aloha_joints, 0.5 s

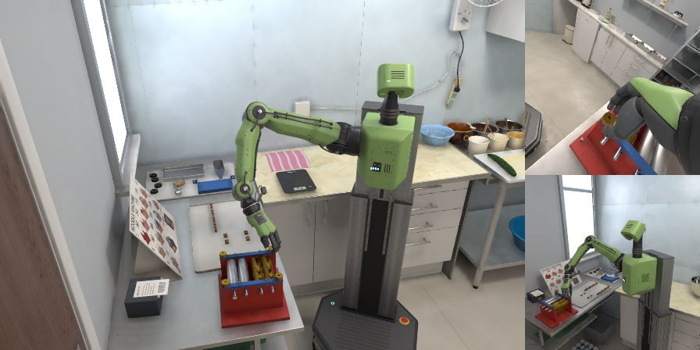R joints -42 121 101 32 86, 452 -325 1007, -6 13 -99, 61 79 6, 33, tips 14 23 124, 24 71 126, 6 72 126, -10 40 65. Torso joints 738. Base. Camera 1580 101 1973, -81 -32 -49, -35 94 -3
[-0.733, 2.116, 1.756, 0.556, 1.505, 0.35, 0.014, 0.023, 0.124, 0.024, 0.071, 0.126, 0.006, 0.072, 0.126, -0.010, 0.040, 0.065, 0.738, 0.000, 0.000, 0.000]

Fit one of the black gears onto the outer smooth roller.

[-0.674, 2.139, 1.706, 0.700, 1.561, 0.34, 0.014, 0.023, 0.124, 0.024, 0.071, 0.126, 0.006, 0.071, 0.126, -0.010, 0.040, 0.065, 0.738, 0.000, 0.000, -0.001]
